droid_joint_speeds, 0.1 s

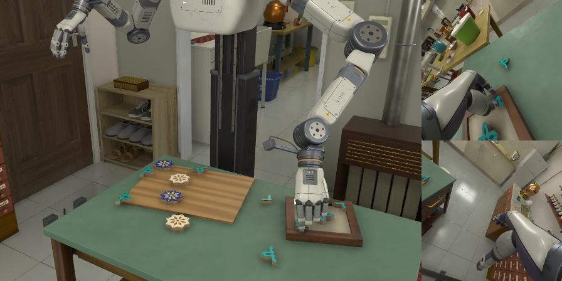R joints -33 37 46 144 56 -86 9, 318 -396 329, 0 0 -100, 100 0 0, 96, tips 15 -12 123, 21 106 124, 4 106 125, -13 107 122, -28 104 102. L joints 4 63 -39 83 17 -33 69, 454 515 39, -1 3 -100, -92 -40 0, 6, tips 15 -31 125, 16 -62 126, 7 -43 74, -10 -40 66, -21 -39 59. Torso joints 770. Base. Camera 1331 804 631, -78 -49 -39, -54 84 1

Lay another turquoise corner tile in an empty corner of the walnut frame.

[0.00, 0.00, 0.01, 0.00, 0.00, 0.00, -0.01, 0.00, 0.000, 0.000, 0.000, 0.000, 0.000, 0.000, 0.000, 0.000, 0.000, 0.000, 0.000, 0.000, 0.000, 0.000, 0.000, -0.08, 0.08, 0.03, 0.03, 0.08, 0.13, 0.04, 0.94, 0.000, 0.000, 0.000, 0.000, 0.000, 0.000, 0.000, 0.000, 0.000, 0.000, 0.000, 0.000, 0.000, 0.000, 0.000, 0.000, 0.000, 0.000, 0.00]
